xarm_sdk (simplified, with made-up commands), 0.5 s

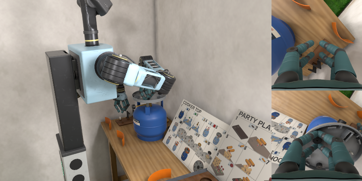R 385 123 993, 0 0 -100, -37 93 0, 0, tips 20 -1 129, 19 7 132, -19 6 131, -19 -1 129. L 302 360 846, -1 0 -100, -57 82 0, 12, tips 18 14 131, 19 -14 131, -19 -14 131, -19 14 131. Base. Camera -208 -1041 1466, 39 87 -31, 90 -42 -5
right.set_servo_cartesian([385.4, 122.9, 992.8, 179.9, -0.1, -158.5])
right.set_gripper_position(0)
right.move_thumb(19.6, -1.5, 129.0)
right.move_index(18.6, 6.9, 131.5)
right.move_middle(-18.6, 5.6, 131.4)
right.move_ring(-18.6, -1.3, 128.6)
left.set_servo_cartesian([302.2, 360.0, 846.1, 179.9, -0.3, -145.5])
left.set_gripper_position(91)
left.move_thumb(18.1, 13.8, 131.3)
left.move_index(18.6, -14.3, 131.4)
left.move_middle(-18.6, -13.9, 130.6)
left.move_ring(-18.6, 14.1, 130.7)
base.move(0.0, 0.0, 0.0)

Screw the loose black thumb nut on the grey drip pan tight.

right.set_servo_cartesian([385.3, 125.4, 1000.3, 179.7, 0.1, -157.5])
right.move_thumb(18.6, -13.6, 131.0)
right.move_index(18.6, 12.1, 130.5)
right.move_middle(-18.6, 12.9, 130.9)
right.move_ring(-18.6, -12.9, 130.7)
left.set_servo_cartesian([302.0, 360.1, 846.2, 179.9, -0.3, -145.5])
left.set_gripper_position(88)
left.move_index(18.6, -14.3, 131.5)
left.move_middle(-18.6, -14.0, 130.5)
left.move_ring(-18.6, 14.2, 130.7)
base.move(-0.1, 0.0, 0.0)
